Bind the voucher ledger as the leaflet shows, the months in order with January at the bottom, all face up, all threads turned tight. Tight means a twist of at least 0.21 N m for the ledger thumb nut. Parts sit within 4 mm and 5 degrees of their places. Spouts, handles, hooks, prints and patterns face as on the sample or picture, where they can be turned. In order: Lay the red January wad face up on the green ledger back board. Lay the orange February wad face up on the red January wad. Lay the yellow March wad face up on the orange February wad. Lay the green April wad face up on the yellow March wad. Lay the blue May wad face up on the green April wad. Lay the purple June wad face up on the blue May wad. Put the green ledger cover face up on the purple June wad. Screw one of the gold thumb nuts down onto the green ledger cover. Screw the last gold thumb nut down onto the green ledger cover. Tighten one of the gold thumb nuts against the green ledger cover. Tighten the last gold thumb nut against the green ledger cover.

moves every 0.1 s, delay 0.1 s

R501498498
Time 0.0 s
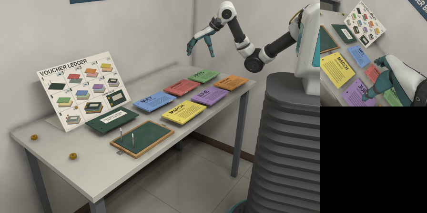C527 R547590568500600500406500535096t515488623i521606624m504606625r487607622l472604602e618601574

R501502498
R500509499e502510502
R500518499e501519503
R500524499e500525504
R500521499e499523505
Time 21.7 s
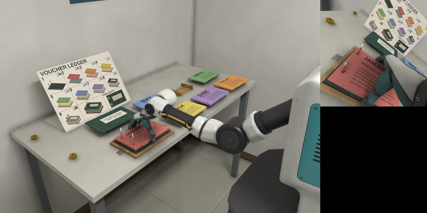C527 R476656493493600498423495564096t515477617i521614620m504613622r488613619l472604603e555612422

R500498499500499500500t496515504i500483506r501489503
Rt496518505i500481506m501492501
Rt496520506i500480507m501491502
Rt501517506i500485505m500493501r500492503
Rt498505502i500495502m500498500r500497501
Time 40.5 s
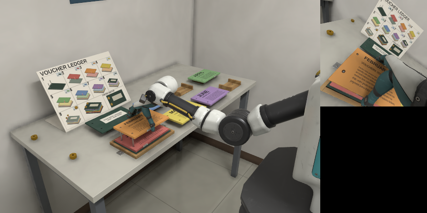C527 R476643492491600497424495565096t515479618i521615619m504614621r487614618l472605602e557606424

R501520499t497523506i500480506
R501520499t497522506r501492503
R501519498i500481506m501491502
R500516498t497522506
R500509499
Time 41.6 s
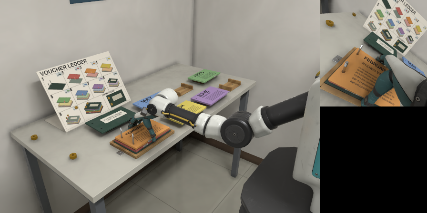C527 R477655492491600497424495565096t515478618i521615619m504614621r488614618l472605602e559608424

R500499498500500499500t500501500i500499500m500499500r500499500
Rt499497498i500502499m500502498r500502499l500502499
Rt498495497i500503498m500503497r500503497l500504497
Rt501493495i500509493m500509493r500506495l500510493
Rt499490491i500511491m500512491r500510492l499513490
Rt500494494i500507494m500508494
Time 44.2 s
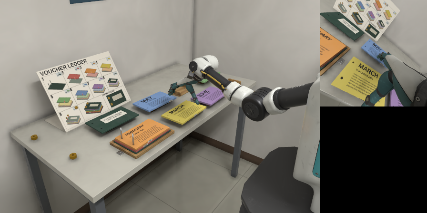C527 R526637539496600499423498564096t515468610i522626610m504627611r487627608l470622587e584602456

hold
R500505498
R500514498501499500500
R500524498
R500528499
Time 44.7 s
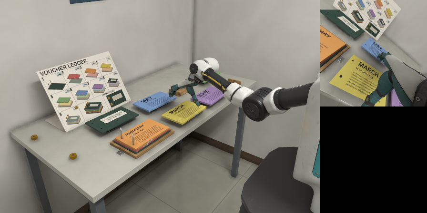C527 R526643539496600500423498563096t515468610i522626610m504627611r487627608l470622587e584603455

R501528499
R501524499
R501517498
R500512498
R500505498
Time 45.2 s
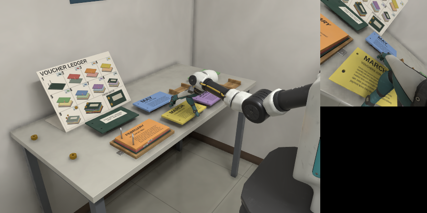C527 R526655539497600499423498563096t515468610i522626610m504627611r487627608l470622587e584604454

R500501498
hold
hold
hold
Rt500506505i500489508m500488509r500488509l502489510
Rt500512508
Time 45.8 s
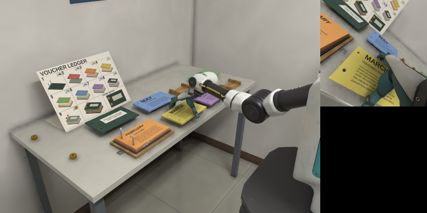C527 R526656539497600500423498563096t515470613i522621614m504621616r487622613l471617593e584604454

Ri500489508m500488508r500487509l501489509
Rt500504503i499500500r500494504
Rt500501500i499497501m500498500r500498501l500499501
Rt500516506i499489503m500495500r500496501
Rt501532510i500481506m500490501r500494502
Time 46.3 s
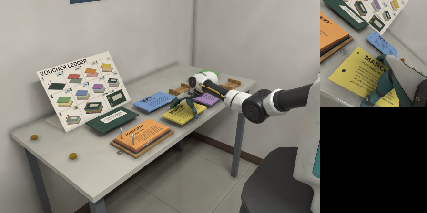C527 R526656539496600500423497563096t515475616i521616617m504615620r487615617l472610598e584604454

Rt501536511i500480506m500489502
R500493499t501536509i500477507m500485504r501494502l500497502
R500484499t500539507i500475507m500484504l500495503
R496473495t498538507i500475508l500496503
R490465487
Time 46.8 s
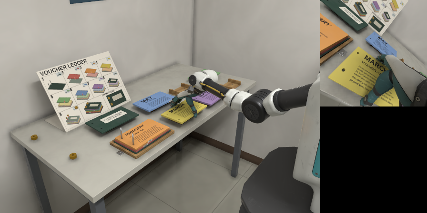C527 R525650539497600499423498563096t517479618i521615618m504614621r488614617l472606600e584604454

R481468478
R472477471500501500500
R468486468500501500500
R467488466
R468488467
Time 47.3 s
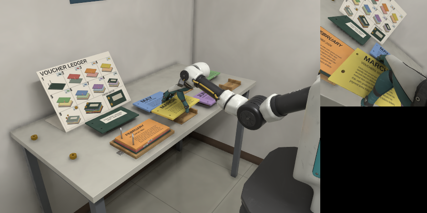C527 R511640525496600500423497564096t515478618i521614619m504613621r488614618l472606601e576608446

R468488466
R467488466500501500500
R467488466t498537507
R468489466
R470489468t498535507i500477506m501485503r500494502
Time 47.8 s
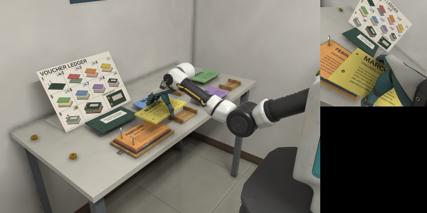C527 R493635509496600500424498565096t515479618i521614619m504613621r488614617l472606601e564607435

R474490473
R480492480t497533507
R489495487t497532507i499478506m500486503
R496496494500501501500t497530507r500495502
Rt497529507i500480506
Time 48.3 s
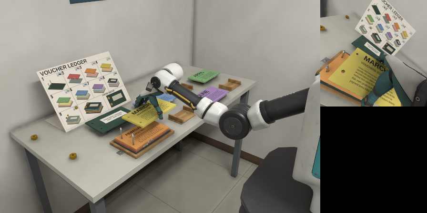C527 R484633500496600500424497565096t515478618i521614619m504614622r488614617l472606601e559605430

R500498499500500500500t497527506m501487502
Rt498526506i500481505
Rm501488502
Rr500494502
R501497498t498528506i499479506m500486502r500493502
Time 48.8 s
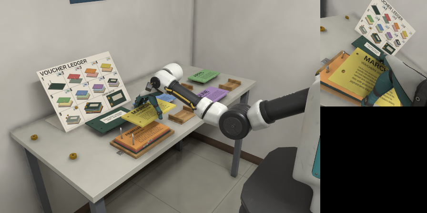C527 R484633500496600499424497565096t515479618i522615619m505614622r488614618l472606601e559604430

R498498496t499531507i499477507m500485503
R494502491500500501500t499532507
R489504486499500502500
R485507481498500503500t499531507
R485507482498500503500t498529507i500478506m500486502
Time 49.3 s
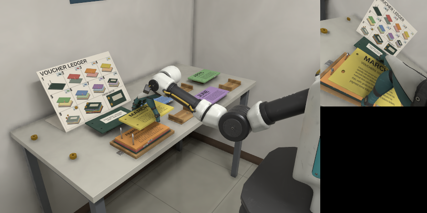C527 R480635496493600498424496565096t515479618i522615619m504614622r488614618l472606601e557605427

R490509487t498527507i500479506r500494502
R495506493
Rt498526506i500481505m501488502
R500498498t498525506
hold
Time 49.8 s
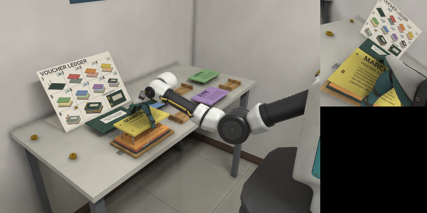C527 R477639493492600497425496566096t515478618i522614619m505613622r488614618l472606601e556605425

Rt498526506i499480506m500487502
Rt498530507i499478506m500486502
Rt498531507r500493502
hold
R500499499500499500500
hold
R500501499
R501502498
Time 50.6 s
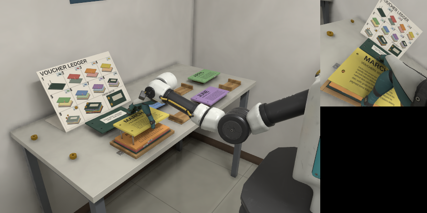C527 R476639492492600497424496565096t515478618i521614619m504613622r487614618l472606601e556605425

R501504498
R500505499
R500503499t498530507
hold
hold
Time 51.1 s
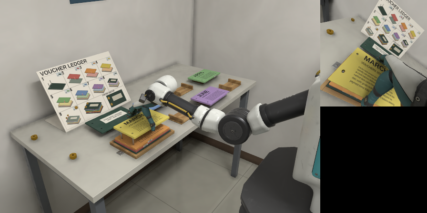C527 R476642492492600496424496565096t515478618i521614619m504613622r487614618l472606601e557606425

R501504498
R501512498
R501517498
R500517499t497529507
R501515499
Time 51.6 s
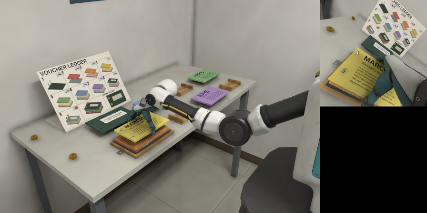C527 R477648492492600496424496565096t515478618i521614619m504613622r487613618l472606601e558607425

R501512499
R500506498
hold
R501498498500500499500t497528506i500478506
hold
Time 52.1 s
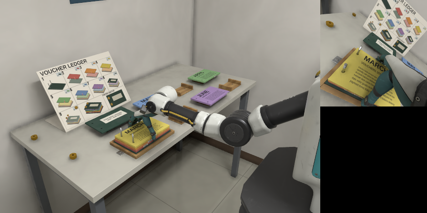C527 R477653492492600497424496565096t515478618i521614619m504613621r487613618l472606601e558607425

hold
R500499498t499515506i500489504m500493502r500497501
Rt500499500i500499500m500499500r500499500
Rt499498499i500502499m500502499r500502499l500502498
Rt500498498i500504497m500504497r500504497l500504497
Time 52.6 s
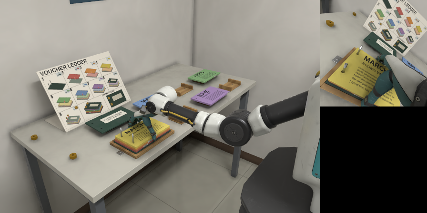C527 R477653492493600496424497565096t515475617i521616618m504615621r487615617l472606601e558607425

Rt503493494i500510492m500511491r500510492l499515488
Rt500490490i500513489m500512490r500510493
Rt499494494i500507494m500509493r500509494l499510490
Ri500502499m500503498r500504497
R500492499t500501501
